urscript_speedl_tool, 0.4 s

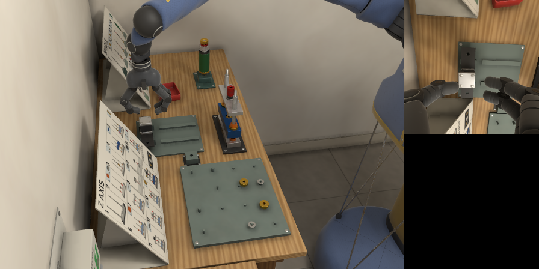R -189 869 1160, 2 100 0, 99 -2 14, 47, tips 0 -36 159, 15 34 160, -15 34 160. Base. Camera 976, 0 64 77, 100 0 0

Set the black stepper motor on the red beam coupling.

speedl(in_tool([-0.002, -0.015, 0.013, 0.00, -0.01, -0.03]), a=5)
rq_move(175)
set_thumb([0.000, 0.000, 0.000])
set_index([0.000, 0.000, 0.000])
set_middle([0.000, 0.000, 0.000])
set_base([0.000, 0.000, 0.000])
